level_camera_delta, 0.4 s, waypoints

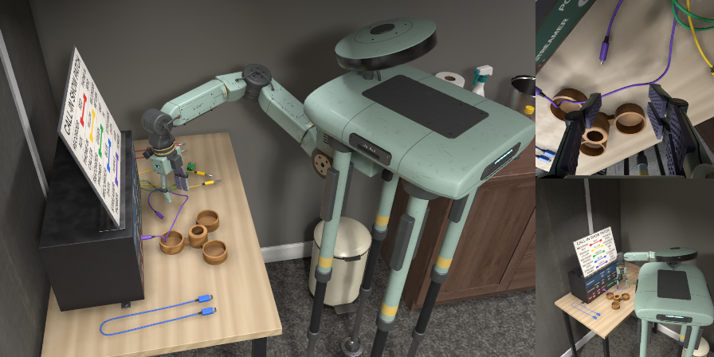R -260 1054 1244, 14 99 -8, 49 0 87, 62. Base. Camera 1154, 2 62 78, 100 -3 0

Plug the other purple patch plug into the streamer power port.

R452499509500567500500 B500500500
